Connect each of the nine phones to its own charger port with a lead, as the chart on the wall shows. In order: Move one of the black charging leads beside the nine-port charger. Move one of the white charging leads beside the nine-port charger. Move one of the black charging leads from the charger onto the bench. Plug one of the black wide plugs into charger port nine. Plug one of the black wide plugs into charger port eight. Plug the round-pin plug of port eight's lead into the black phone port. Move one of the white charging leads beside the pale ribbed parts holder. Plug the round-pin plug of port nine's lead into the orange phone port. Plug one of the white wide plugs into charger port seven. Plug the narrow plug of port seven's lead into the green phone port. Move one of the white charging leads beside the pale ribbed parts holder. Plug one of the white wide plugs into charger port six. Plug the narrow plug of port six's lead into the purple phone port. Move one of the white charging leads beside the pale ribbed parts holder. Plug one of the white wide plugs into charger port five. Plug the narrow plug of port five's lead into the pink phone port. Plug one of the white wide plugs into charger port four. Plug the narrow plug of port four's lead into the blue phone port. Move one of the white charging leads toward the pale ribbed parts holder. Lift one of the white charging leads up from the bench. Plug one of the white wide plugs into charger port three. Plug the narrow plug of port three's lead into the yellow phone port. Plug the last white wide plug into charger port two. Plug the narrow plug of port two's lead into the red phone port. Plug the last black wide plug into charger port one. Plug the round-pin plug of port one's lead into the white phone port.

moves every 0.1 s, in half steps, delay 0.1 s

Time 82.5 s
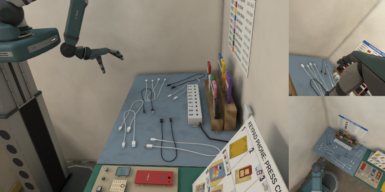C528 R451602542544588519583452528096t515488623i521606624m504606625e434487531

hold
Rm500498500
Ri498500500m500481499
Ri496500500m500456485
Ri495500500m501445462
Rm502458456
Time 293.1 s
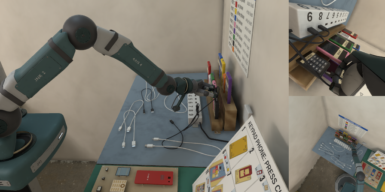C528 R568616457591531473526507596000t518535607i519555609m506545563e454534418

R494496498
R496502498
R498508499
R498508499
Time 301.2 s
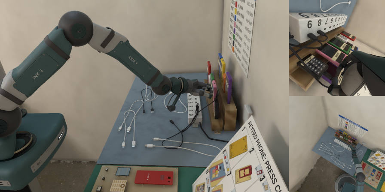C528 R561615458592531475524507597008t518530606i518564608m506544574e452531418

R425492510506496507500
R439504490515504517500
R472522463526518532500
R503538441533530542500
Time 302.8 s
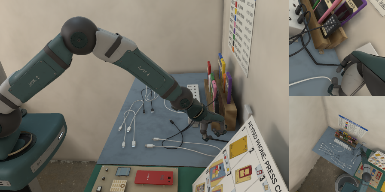C528 R554643418507599488595497532008t518530606i518564608m506544574e458533402

hold
hold
hold
hold
R510518502t500501500i500498500
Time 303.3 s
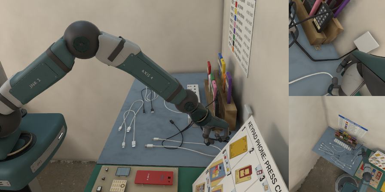C528 R555645415502600492597500524008t518530606i518564608m506544574e460535400

R517532507t500505498i501494498m500500498
R517536507500498500500t500502499i500497499m500500499
R509528504t500507497i501493497m500500497
R502524501t500498501i500502501m500500501
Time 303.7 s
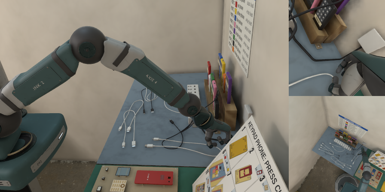C528 R557650416502600491597500524003t518533605i518560607m506543573e463540401

R500522500
R500522500t500496502i499504502
R500520500
hold
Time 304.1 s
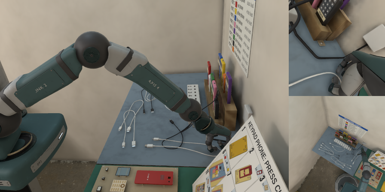C528 R558654416502600491597500524005t518532606i518561607m506543574e465543401

R498514499
Rt500500501i499502502
R498514499
Rt500504501i500497502
Rt500504501
Rt500504501
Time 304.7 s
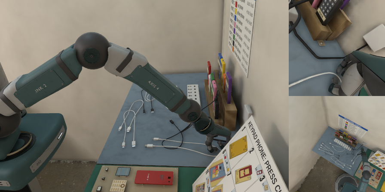C528 R558655416503600492597499524004t518533606i518561607m506543574e465543401

Ri500496501
Rt500502500
Ri500496501
Rt500497500i500496501
hold
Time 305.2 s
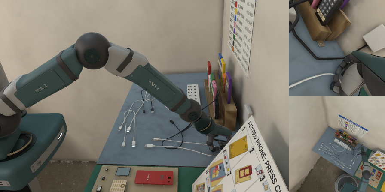C528 R559654416504600492597498524000t517537606i519557607m506543574e465544401

Ri500496501
Ri500496501
Ri500501501
Rt500503499i500499500
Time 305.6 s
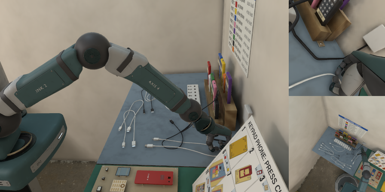C528 R559654416504600492597498524000t517534606i519553607m506543574e465544401

Rt501505498i501498499m500500497
Rt501506498i501496499
Rm500500497
Rm500500497
Rm500500497
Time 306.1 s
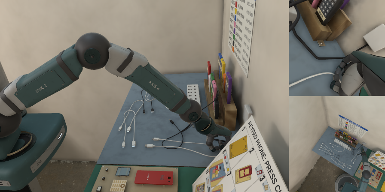C528 R558655416503600492597499524000t518538605i520552605m506543571e465544401

Rt500503499i500497500m500500497
Rm500500497
Rm500500497
Rm500500497
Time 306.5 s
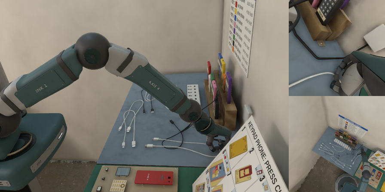C528 R558655416503600492597499524000t518539605i520552605m506544567e465544401

R494506498m500500497
R494498498m500501498
R497492497t500504499
R499484497i500496499m500501499
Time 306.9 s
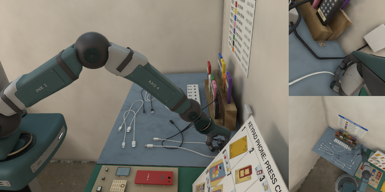C528 R558654416502600491597500524000t518538605i520551606m506544564e465543401

R498478499
R496472500t501505498
R489456500i501496498
R483440499t501506497
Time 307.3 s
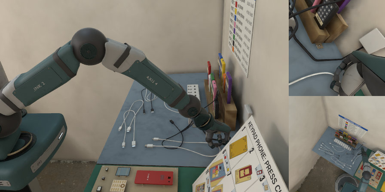C528 R557650416502600491597500525000t518539606i519551607m506545563e463540401

R481430499i501495498
R480430501
R480430501
R480428501
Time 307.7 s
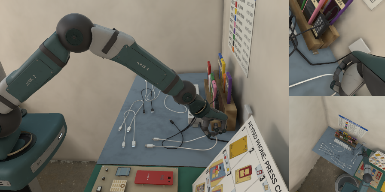C528 R553636416503600492597499525000t518538607i520551607m506545563e457530400

R481428499
R483428499499498502500
R482424501
R480418501
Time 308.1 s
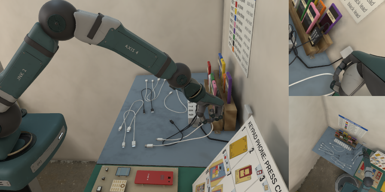C528 R549621416502600491597500525000t518538607i520551607m506545563e449521399

R480414501500500500500
R483412499
R485410500
R485408500
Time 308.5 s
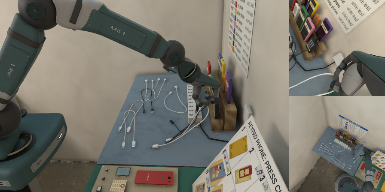C528 R546605416503600491597499525000t518538607i520550607m506545563e439513398

R483408499
R483410499
R485410500
R484410502
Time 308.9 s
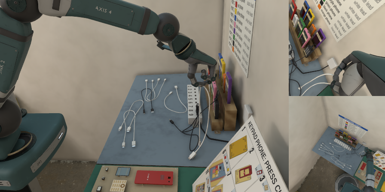C528 R542584416503600492597499526000t518538607i520550607m506545563e431508397

R485418500
R487430501
R492458499
R497486501499498502500
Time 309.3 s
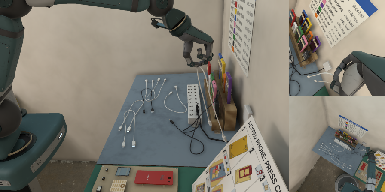C528 R539568416503600492597500526000t518538607i520550607m506545563e424505397

hold
R500500500500500500500
hold
hold
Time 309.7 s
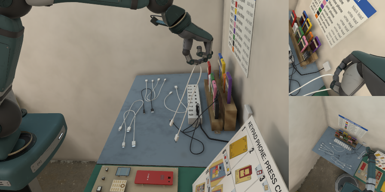C528 R539568416502600491597500526000t518538607i520550607m506545563e424504396

hold
hold
R500500500
hold
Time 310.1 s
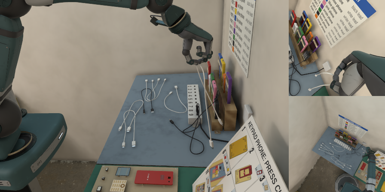C528 R539567416502600491597500526000t518538607i520550607m506545563e424504396

hold
hold
hold
hold
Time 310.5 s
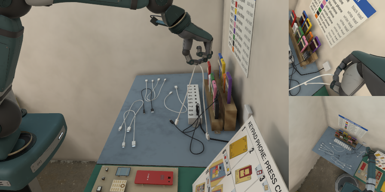C528 R539568416502600491597500526000t518538607i520550607m506545563e424504396

hold
hold
hold
hold
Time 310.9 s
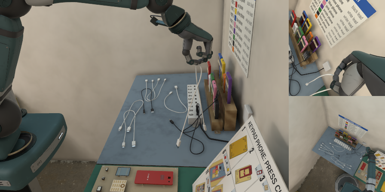C528 R539568416502600491597500526000t518538607i520550607m506545563e424504396

hold
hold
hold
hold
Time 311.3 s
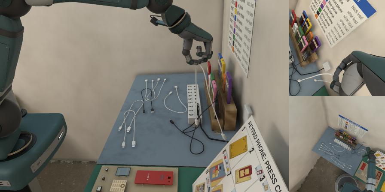C528 R539568416502600491597500526000t518538607i520550607m506545563e424504396

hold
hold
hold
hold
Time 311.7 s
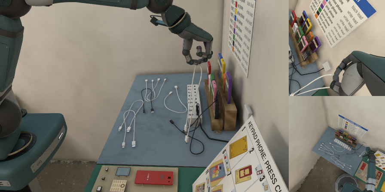C528 R539568416502600491597500526000t518538607i520550607m506545563e424504396

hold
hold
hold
R491502518494488504500
